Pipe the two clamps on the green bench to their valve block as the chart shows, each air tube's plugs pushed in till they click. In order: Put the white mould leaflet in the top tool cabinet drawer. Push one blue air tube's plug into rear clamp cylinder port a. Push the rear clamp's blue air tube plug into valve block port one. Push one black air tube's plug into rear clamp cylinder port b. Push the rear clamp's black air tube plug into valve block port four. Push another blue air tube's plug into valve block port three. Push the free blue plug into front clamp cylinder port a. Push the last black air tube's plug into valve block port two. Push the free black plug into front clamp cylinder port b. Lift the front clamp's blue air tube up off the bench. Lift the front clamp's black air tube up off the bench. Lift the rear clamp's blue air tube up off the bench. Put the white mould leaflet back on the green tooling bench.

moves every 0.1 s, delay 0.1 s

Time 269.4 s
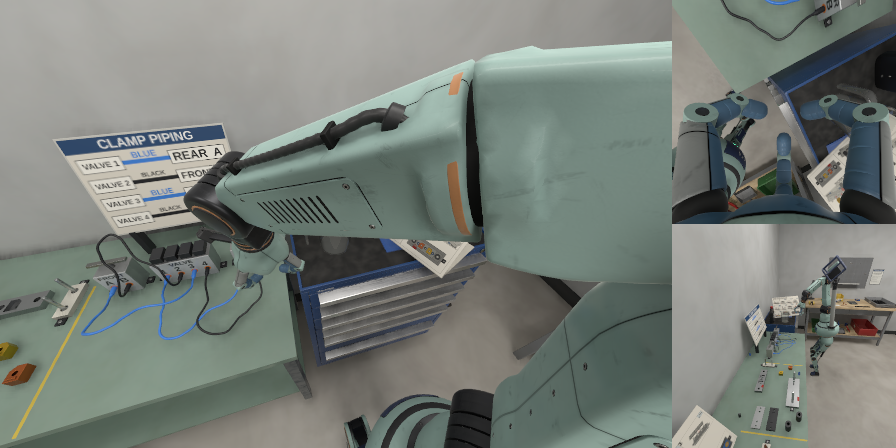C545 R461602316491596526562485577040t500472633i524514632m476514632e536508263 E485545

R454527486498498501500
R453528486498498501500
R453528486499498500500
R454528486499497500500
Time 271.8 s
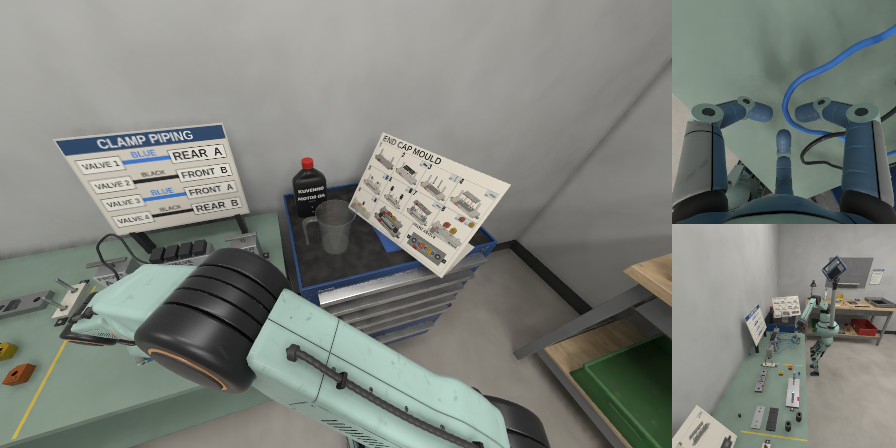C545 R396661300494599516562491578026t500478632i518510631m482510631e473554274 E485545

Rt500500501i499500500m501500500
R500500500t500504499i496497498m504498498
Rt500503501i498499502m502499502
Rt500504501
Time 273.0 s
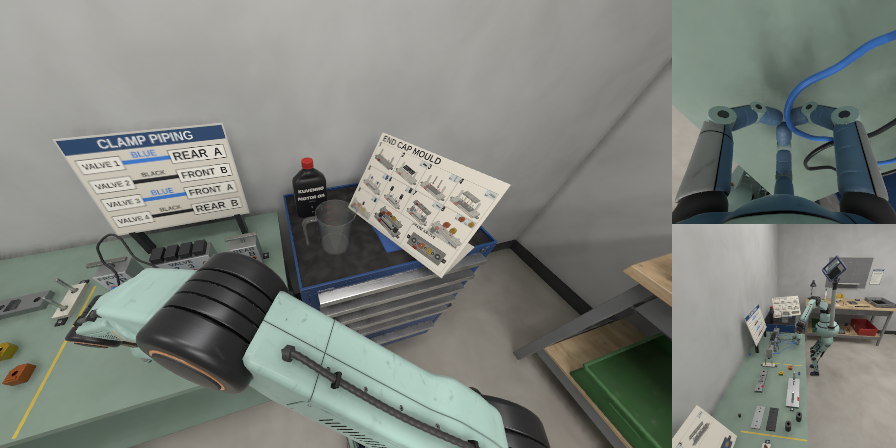C545 R396661300494598516562491578003t500491633i508505633m492505633e472554274 E485545

Rt500505500i495497500m504497500
Rt500506499i494497499m505497499
Rt500507498i494496498m506496498
Rt500507498i493496498m507496498
Rt500503497i497497496m504497497
Rt500502497i497498497m503498497
Ri497498496
Rm504498497
Rt500503497i496497496m505497496
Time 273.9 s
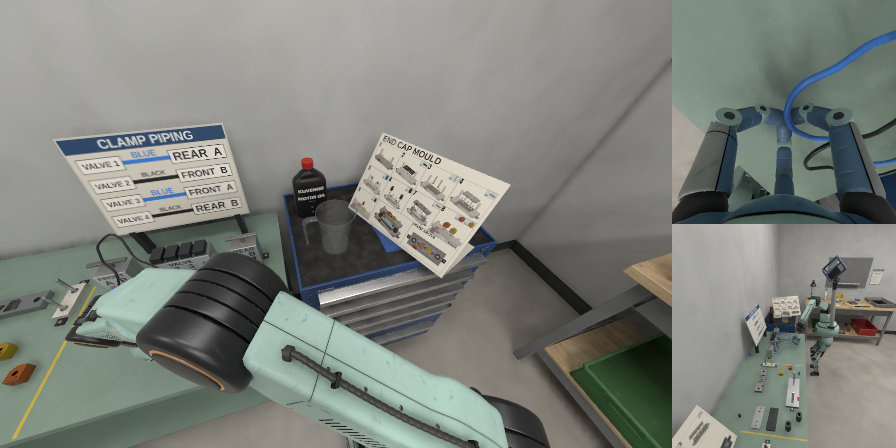C545 R396661300494598516562491578000t500493634i507504634m494504634e472554274 E485545

Rt500504497
Ri495497496
Rt500504497i495497496
hold
hold
hold
hold
Rm506497496
hold
hold
Ri495498496
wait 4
Rt500503497
hold
hold
R499479509504499502500
R498458518508497504500
R498450524509496504500t500508496i491496494m508495494
R497453528508496503500t500511494i486493491m513493491
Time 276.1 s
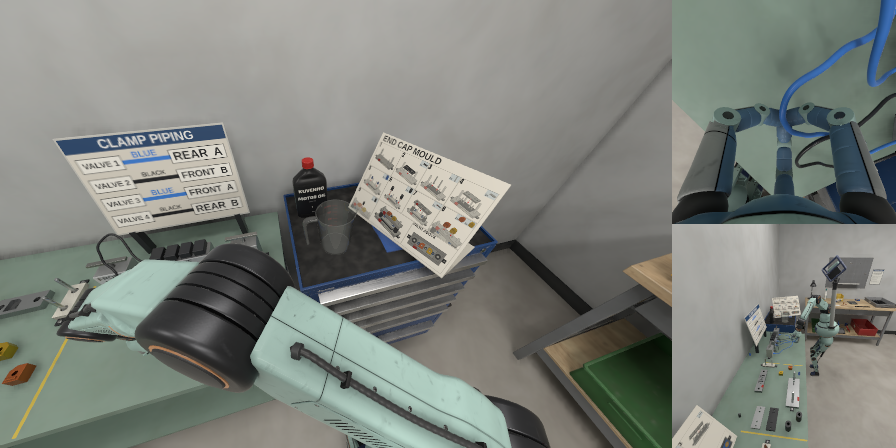C545 R395652304490597522561489579000t500493634i507504634m494504634e476549274 E485545

R495457533507495503500t500513492i483491487m516491487
R494460536506495503500
R494466540505495502500
R493471544505494502500t500512492i484490487
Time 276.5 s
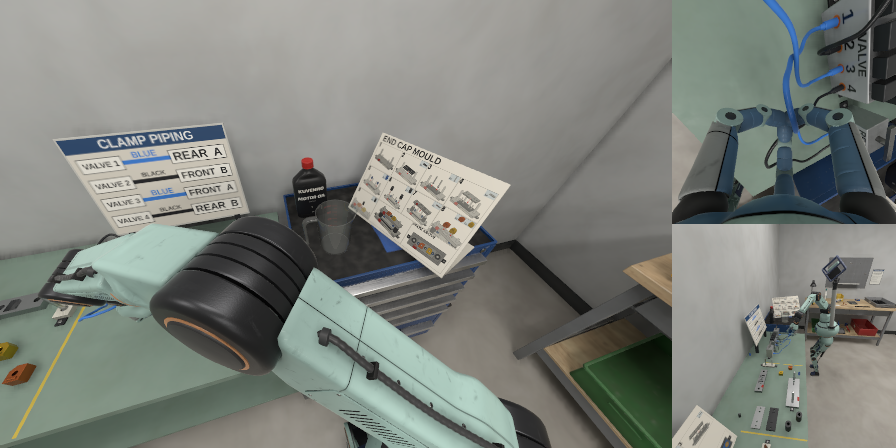C545 R392631320483594531555483582000t500495634i505504635m495504634e482543278 E485545

R491478548506494503500
R491484550506494503500
R491491552506494503500m515490487
R490498551506494504500
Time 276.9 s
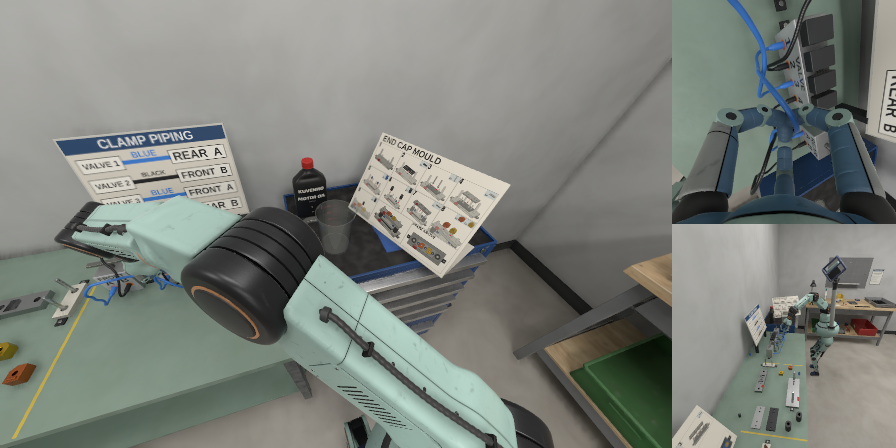C545 R388623341476590536548479585000t500495634i505504635m494505634e481549286 E485545

R491504549506494504500
R492508544505495504500t500512491
R493512539505495504500
R494514534505495505500
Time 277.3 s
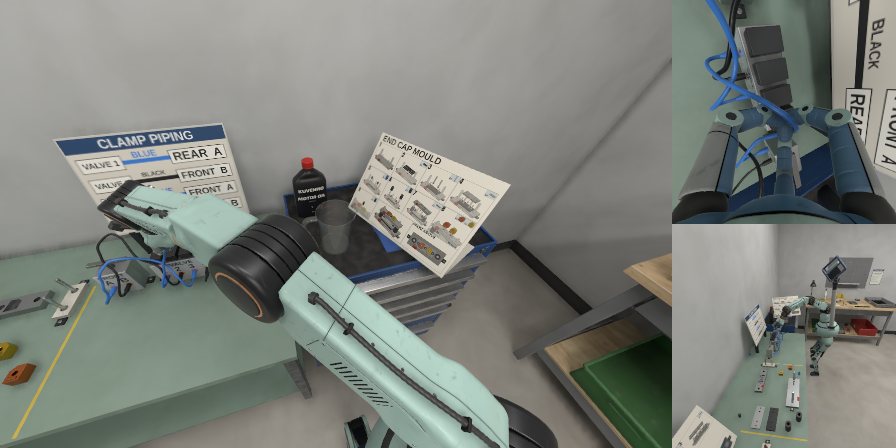C545 R384625362469586540542475587000t500495634i505504635m494504635e478561294 E485545

R495514531505496504500
R496513526504497504500
R498508516
R500502507501499501500
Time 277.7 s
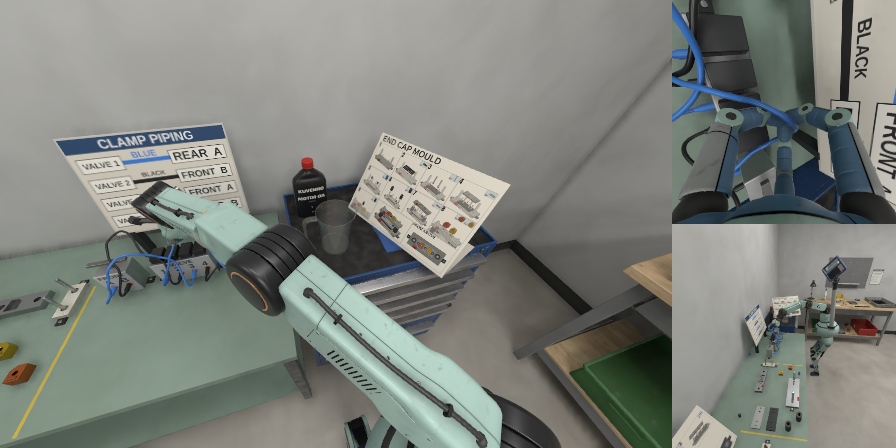C545 R382631372463583542539472588000t500495634i505504635m494504635e478568299 E485545

hold
hold
hold
hold
R500499501
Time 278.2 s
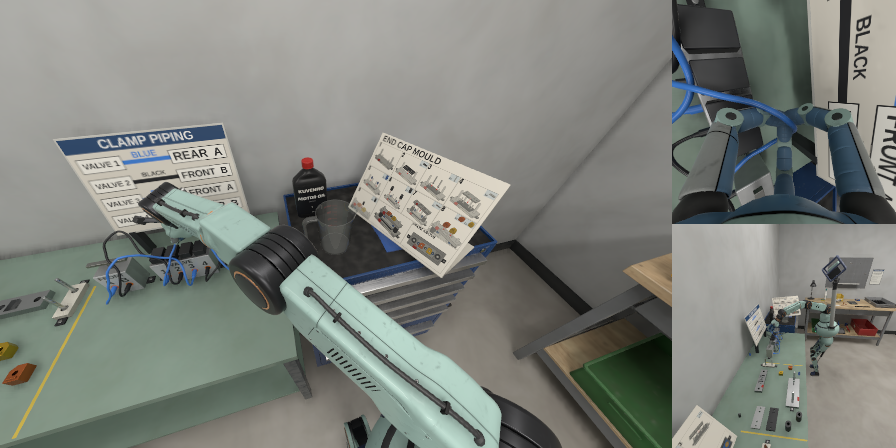C545 R382631374462582543538472588000t500495634i505504635m494504635e478569299 E485545

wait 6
R500497499
R499495498499500500500
R499496498
hold
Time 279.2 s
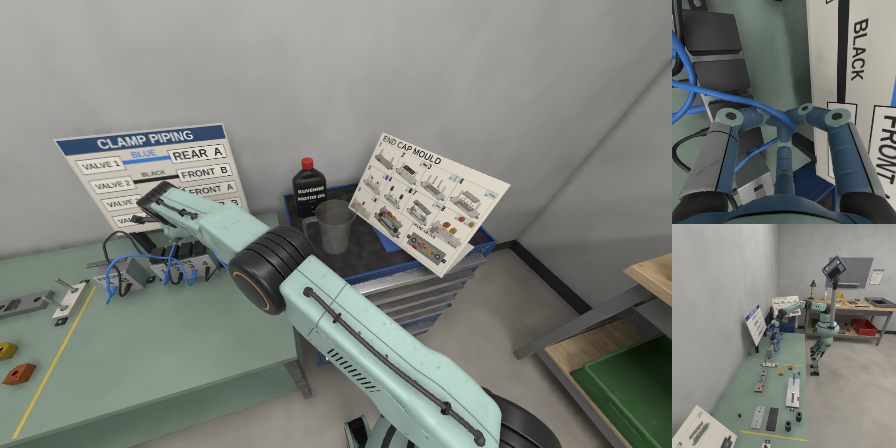C545 R382630373462582542538472588000t500495634i505504635m494504635e478569299 E485545

hold
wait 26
R500498499499501500500
R502494490498502499500
R504490479497503498500
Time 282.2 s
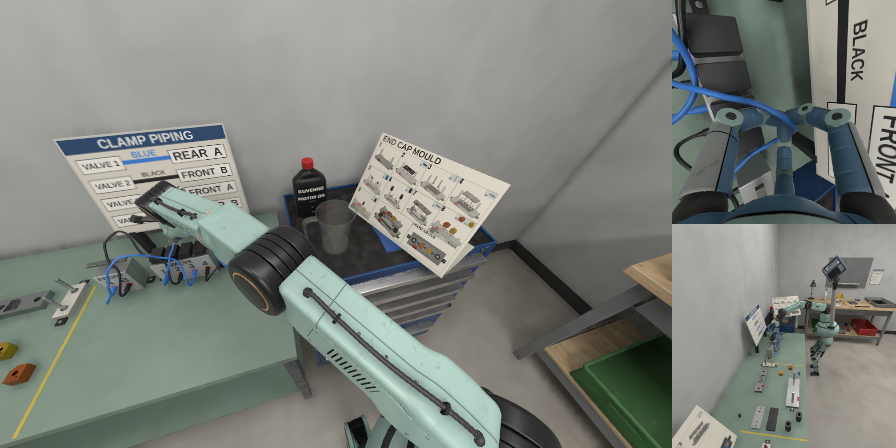C545 R382629371463583542539473588000t500495634i505504635m494504635e478568298 E485545

R506484465496505497500
R508482454494506496500
R510485448493506495500
R511491446493507495500
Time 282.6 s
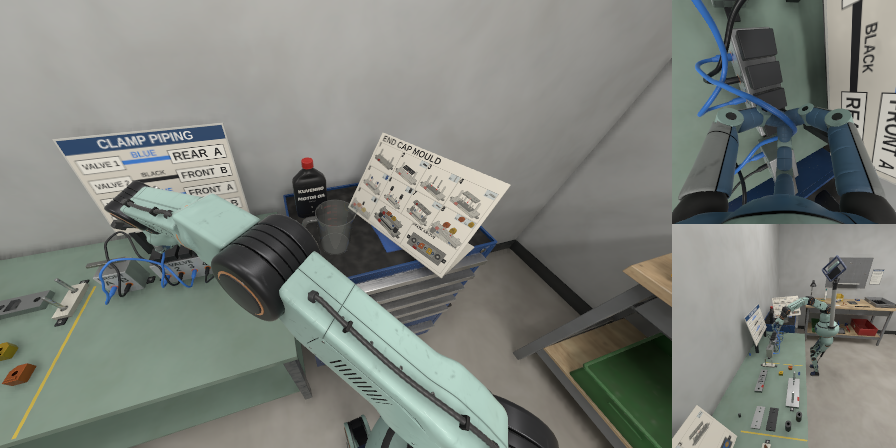C545 R385623354470587539544477587000t500495634i505504635m494504635e480554290 E485545

R511497446494507495500
R510499448494506496500
R507500466t500505494i492494490m508494491
Rt500492499i505501496m496502496
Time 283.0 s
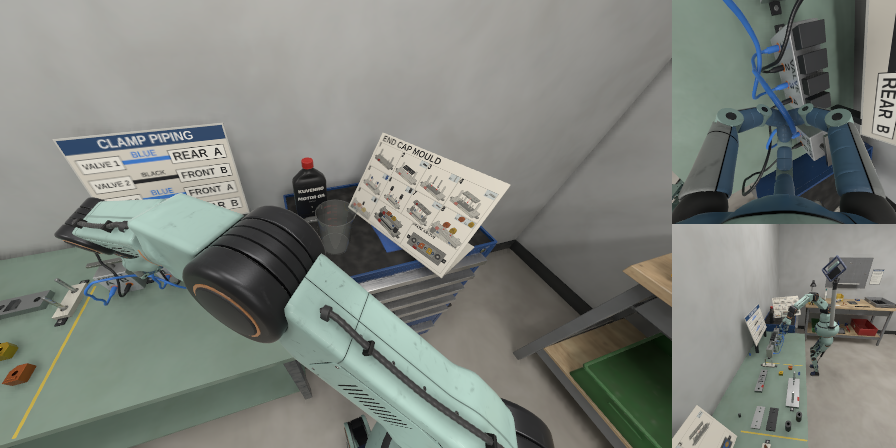C545 R389622335477591535550480584000t500495634i505504635m494504635e482545282 E485545

R501500498499501499500t500483500i514507498m487507498
Rt500483502i515508499m486508500
R500500499t500488500i514508500m489506501
Rt500496499i506503500m493504501
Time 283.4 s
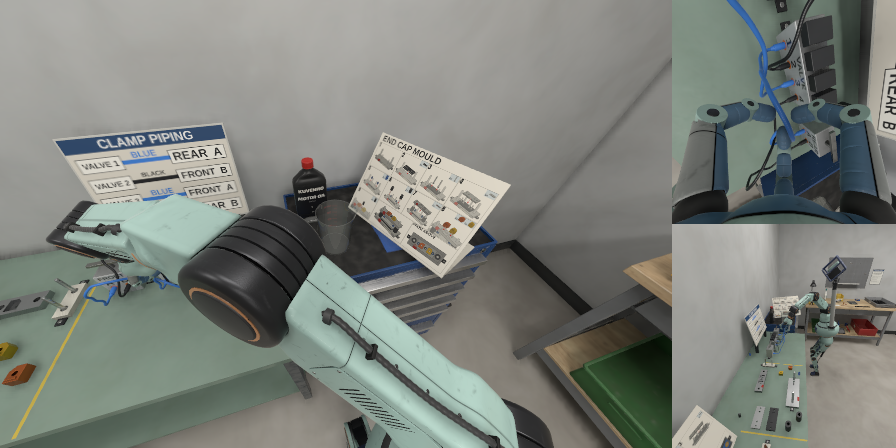C545 R389622334478591535550480584027t500478634i519511632m482510633e482545281 E485545

Ri501501500m496503500
Rm497502500
hold
hold
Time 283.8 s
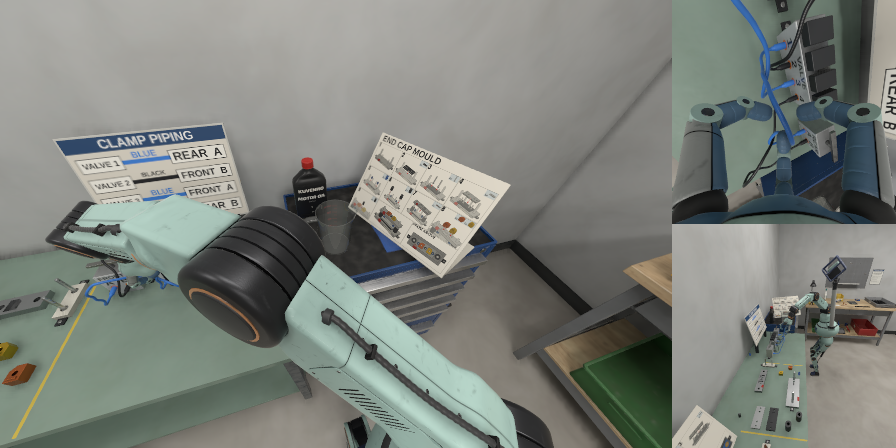C545 R389622334478591535550480584032t500477633i520512632m478512633e482545281 E485545

hold
R505492491496501498500t500495500i504502500m496503500
R512484483493503495500t500494500i505503501m494504500
R523478483493503496500i505503500m494504500
R534477488495503497500m498501500
